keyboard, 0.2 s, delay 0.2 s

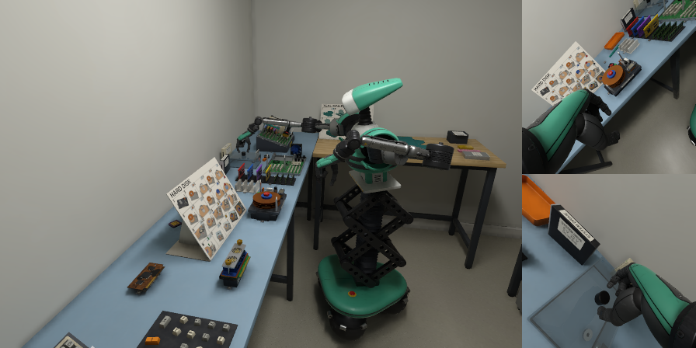R -132 667 2108, 0 100 0, -100 0 -1, 25, tips 15 19 124, 15 75 125, 6 43 74, -10 40 66, -22 39 60. L 252 539 1256, 1 100 0, 88 -1 -47, 21, tips 15 -22 125, 15 -72 126, 7 -43 74, -10 -40 66, -21 -39 60. Base. Camera 762, -1 37 93, 100 2 0

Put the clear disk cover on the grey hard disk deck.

R> f3 L> x1
